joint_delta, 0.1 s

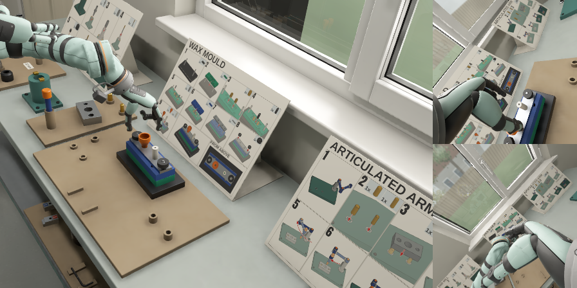R joints 126 51 -66 132 -140 80 -13, 352 100 501, 20 96 -17, 88 -26 -40, 81, tips 13 -10 103, 18 89 104, 3 90 105. L joints 64 58 -48 104 78 -87 74, 574 198 179, 1 0 -100, -99 14 -1, 38, tips 13 -5 105, 13 -74 106, 6 -37 62. Torso joints 242. Camera 419 -736 827, 28 76 -59, 95 -29 9

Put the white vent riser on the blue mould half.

L503563513603556454566501t500501500i500499500m500500500
